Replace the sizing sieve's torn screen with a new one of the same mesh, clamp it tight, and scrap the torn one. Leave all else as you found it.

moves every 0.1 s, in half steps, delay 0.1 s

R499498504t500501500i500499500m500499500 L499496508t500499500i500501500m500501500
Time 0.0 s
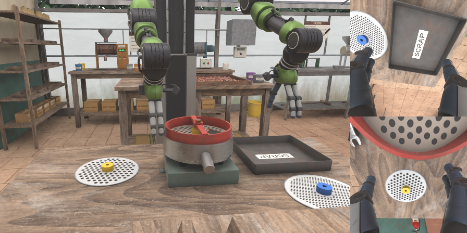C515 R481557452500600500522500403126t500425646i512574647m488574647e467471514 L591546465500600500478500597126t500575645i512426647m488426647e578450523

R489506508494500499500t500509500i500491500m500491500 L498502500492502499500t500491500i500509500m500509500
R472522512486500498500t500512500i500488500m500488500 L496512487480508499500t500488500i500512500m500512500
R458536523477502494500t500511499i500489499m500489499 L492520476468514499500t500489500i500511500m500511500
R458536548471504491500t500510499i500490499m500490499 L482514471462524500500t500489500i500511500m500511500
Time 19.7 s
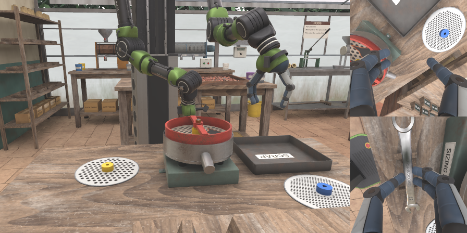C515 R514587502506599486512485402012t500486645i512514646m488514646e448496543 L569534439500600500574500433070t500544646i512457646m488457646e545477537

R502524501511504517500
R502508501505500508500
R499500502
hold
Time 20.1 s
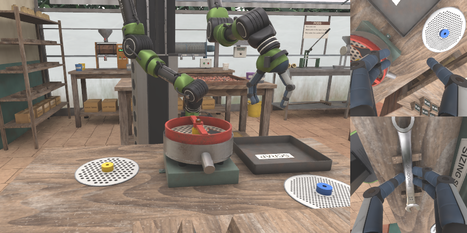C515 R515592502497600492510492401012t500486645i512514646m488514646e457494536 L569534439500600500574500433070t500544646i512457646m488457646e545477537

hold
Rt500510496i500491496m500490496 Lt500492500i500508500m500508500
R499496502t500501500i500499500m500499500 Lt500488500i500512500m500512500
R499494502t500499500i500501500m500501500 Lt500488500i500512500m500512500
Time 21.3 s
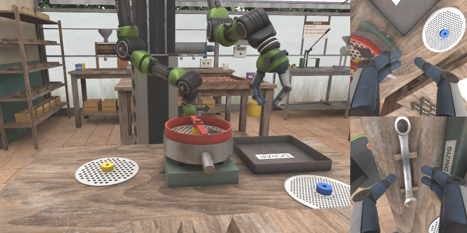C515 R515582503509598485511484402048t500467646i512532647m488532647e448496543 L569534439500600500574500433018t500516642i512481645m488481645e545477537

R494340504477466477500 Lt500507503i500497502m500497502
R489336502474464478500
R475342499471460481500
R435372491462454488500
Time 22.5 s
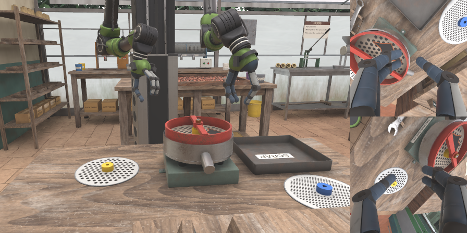C515 R468539494525588459580457457050t500466646i512533647m488533647e416492577 L547534447499600501566501425027t500523645i512479647m488479647e538483545

R338500465517450559500 L340500559503526503500
R335500451524448551500 L340500559503526503500
R333500439529446543500 L339500557503524503500
R329500442533444533500 L339498557503524503500
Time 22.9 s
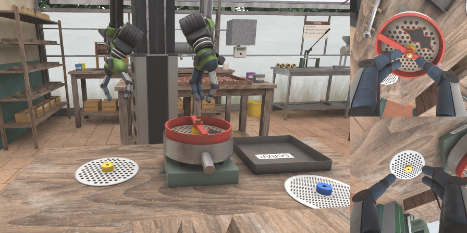C515 R440540487507596473598488482050t500466646i512533647m488533647e425492582 L519534457499600502554503416027t500523645i512479647m488479647e530487554

R327500456534444525500 L339498557504524501500
R330500477533442514500 L340498559504526501500
R341500493530444506500 L340502559504526501500
R364506500519450505500 L345514559503526503500
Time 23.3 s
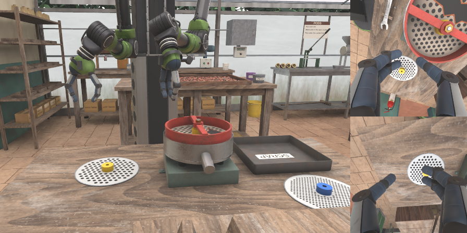C515 R412540481501600493599500515050t500466646i512533647m488533647e438495574 L491534467499600504541505409027t500523645i512479647m488479647e522488558

R395510496509460505500 L357532554503526503500
R436510496501474504500 L394554540503522503500
R469504497 L438566524503516503500
L474552512
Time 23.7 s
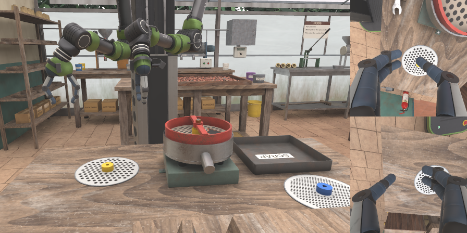C515 R395541481501600500593499536050t500466646i512533647m488533647e443496567 L468540475499600507527507404027t500523645i512479647m488479647e514487560

hold
hold
hold
hold
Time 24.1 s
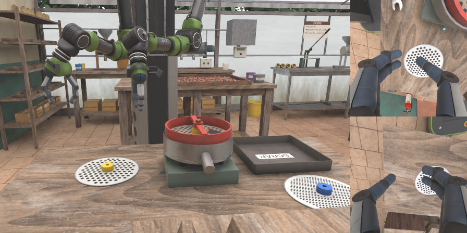C515 R394541480500600499593500537050t500466646i512533647m488533647e443496567 L467545476498600507525508403027t500523645i512479647m488479647e513487560

hold
hold
R502498501
L504498501
hold
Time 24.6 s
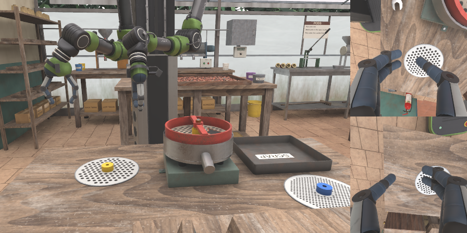C515 R394541480500600499593500537050t500466646i512533647m488533647e443496567 L467545476498600507525508403027t500523645i512479647m488479647e513487560

hold
hold
hold
R501488503e499490497 L501490503e498490499
R501474503e499476497 L501474503e498474499
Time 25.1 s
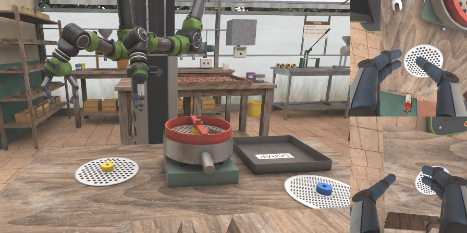C515 R394541480500600499593500537050t500466646i512533647m488533647e443496567 L467545476498600507525508403027t500523645i512479647m488479647e513487560

R501460503e499462497 L501460503e498460499
R501460503e499460497 L501460503e498460499
R501472503e499472497 L501472503e498470499
hold
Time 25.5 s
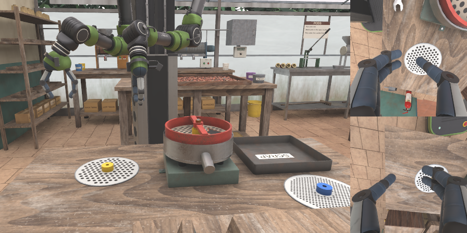C515 R394535480500600499593500537050t500466646i512533647m488533647e443491567 L467539476498600507525508403027t500523645i512479647m488479647e513482560

hold
L501498503
hold
hold
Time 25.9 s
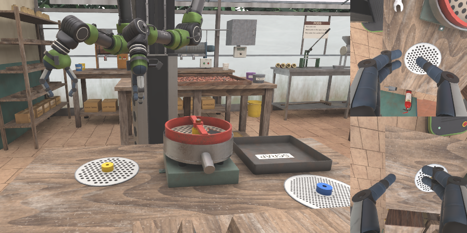C515 R394535480500600499593500537050t500466646i512533647m488533647e443489567 L467539476498600507525508403027t500523645i512479647m488479647e513480560

hold
B505501505
B515504515
B529508529
R508500495502500501500 B540511540
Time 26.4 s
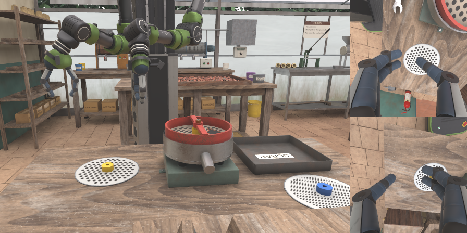C515 R397535478500600499592500538050t500466646i512533647m488533647e445489564 L470538475498600507526507404027t500523645i512479647m488479647e515480559

B548513547
B550514549
B547513546
B539511539
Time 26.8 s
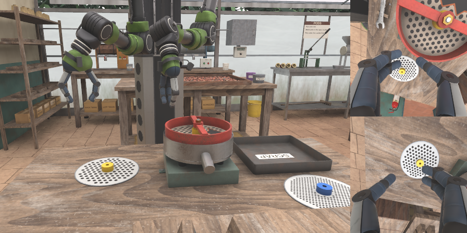C515 R426535452500600500587500550050t500466646i512533647m488533647e461489545 L499539458497600507539508408027t500523645i512479647m488479647e532480549

B527508528
B513504515
hold
hold
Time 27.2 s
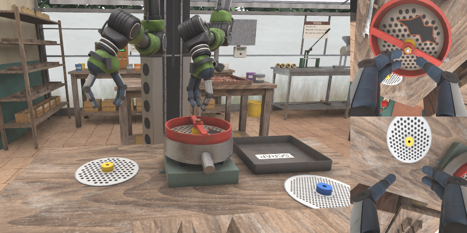C515 R448535438500600500582500557050t500466646i512533647m488533647e474489534 L519539451496600507546508412027t500523645i512479647m488479647e544480544

hold
hold
hold
hold
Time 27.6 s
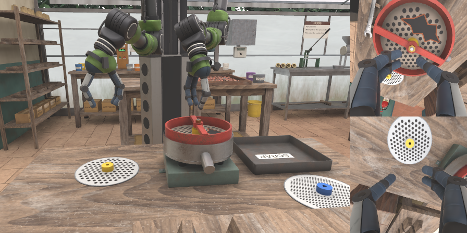C515 R445535439501600500582500557050t500466646i512533647m488533647e473489534 L517538452497600506546507412027t500523645i512479647m488479647e543480544

hold
hold
hold
hold
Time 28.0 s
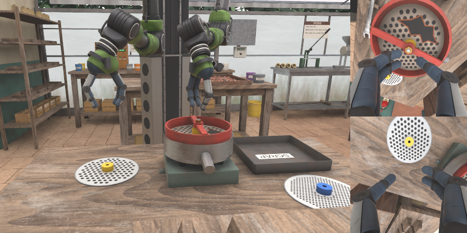C515 R447535438500600500582500557050t500466646i512533647m488533647e474489534 L518539451496600507546508412027t500523645i512479647m488479647e543480544

R501498503
hold
L503506502
R501498503 L502530504
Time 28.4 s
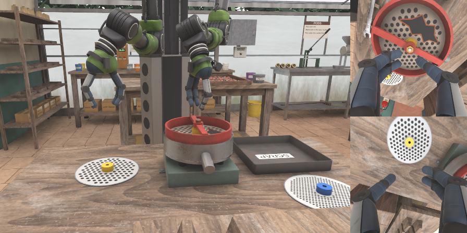C515 R446535439500600500582500557050t500466646i512533647m488533647e473489534 L518539451496600507546508412027t500523645i512479647m488479647e543480544

L502552504
L502562504
L501552503
L501532503
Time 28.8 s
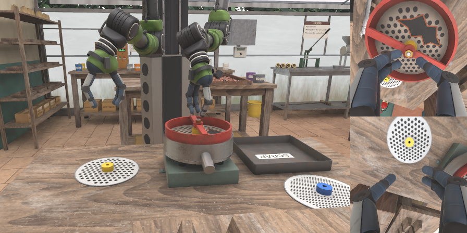C515 R446535439500600500582500557050t500466646i512533647m488533647e473489534 L518546451496600507546508412027t500523645i512479647m488479647e543480543

hold
hold
hold
L501500503t500499500i500502500m500502500
Lt500495500i500505500m500505500
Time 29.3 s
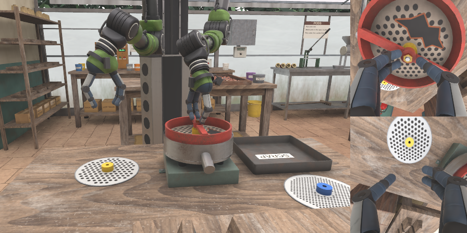C515 R446535438500600500582500557050t500466646i512533647m488533647e473489534 L518550451496600507546508412027t500523645i512479647m488479647e543480543

L501502503
Lt500495500i500505500m500505500
L502502504500498500500t500495500i500505500m500505500
L502502504500490500500t500495500i500505500m500505500
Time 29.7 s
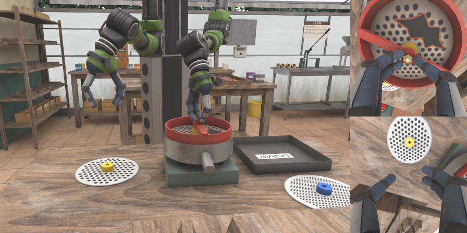C515 R446535439500600500582500557050t500466646i512533647m488533647e473489534 L518550451496600507546508412017t500518645i512484647m488484647e543480543

L504500505500450500500t500495500i500505500m500505500
L503500507500404500500t500499499i500501499m500501499
L503500507500368500500t500496498i500503498m500504498
L501502506500354500500t500491496i500506497m500506497
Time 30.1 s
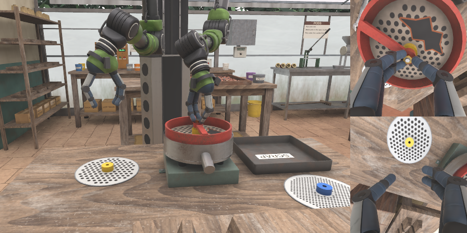C515 R446535439500600500582500557050t500466646i512533647m488533647e473489534 L519551452494600506566508426010t500514646i512488647m488487647e542478540

L501500506501350498500t500490496m500507497
L500500507501350498500i500506498m500506498
L500500507501352498500
L498498506500352500500
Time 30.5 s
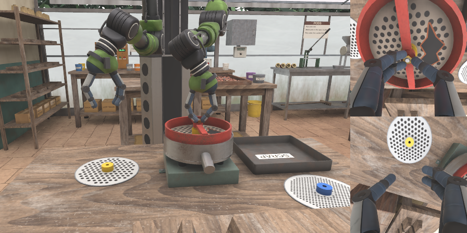C515 R446535438500600500582500557050t500466646i512533647m488533647e473489534 L519551452492600499600508503007t500513644i512488646m488489645e537469529

L498498506502352501500
L498498506502350501500
L497498505502350501500
L498498503501350503500
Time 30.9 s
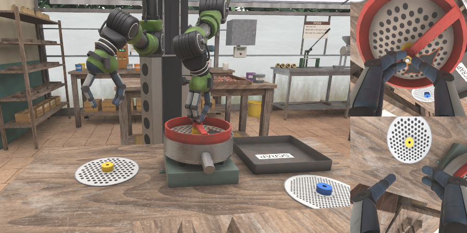C515 R446535439500600500582500557050t500466646i512533647m488533647e473489534 L518551452496600493562508578007t500513644i512488646m488489646e536458517

L496498502501350503500
L496500502501350503500
L497500501499348502500
L497500501498348503500
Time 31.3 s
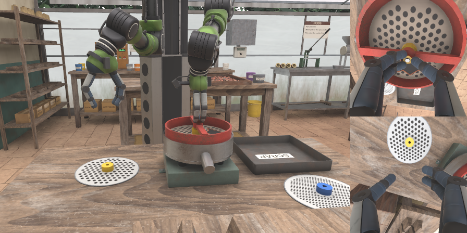C515 R446535439500600500582500557050t500466646i512533647m488533647e473489534 L518551453503600492479508597007t500513644i512488646m488489646e541460517

L498500499498348503500
L498500499498350503500
L501500498498350503500
L501500498496348502500
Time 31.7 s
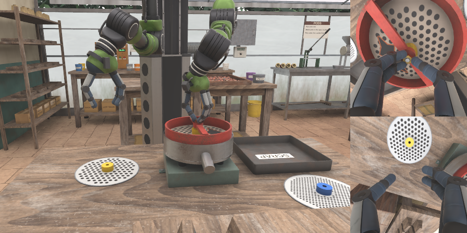C515 R446535439500600500582500557050t500466646i512533647m488533647e473489534 L517551452508600497411509545007t500513644i512488646m488490646e547471528

L503500499496348502500
L503500499496350502500
L503500499496356502500
L503500499497364501500
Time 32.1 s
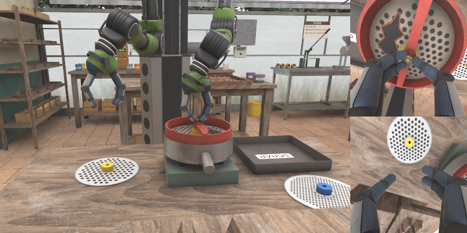C515 R446535439500600500582500557050t500466646i512533647m488533647e473489534 L518551452508600504409509459007t500514645i512489646m488490645e549479540

L503500499496398499500
L502500501496440499500
L502500501
hold
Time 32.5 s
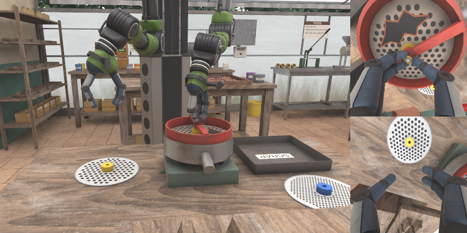C515 R446535439500600500582500557050t500466646i512533647m488533647e473489534 L518551452503600508452508413007t500514645i512489646m488490645e548482545

hold
L501498503498508499500t500492497
L501496503497518501500t500496499i500502499m500502499
L501496503497532501500t500501500i500499500m500499500
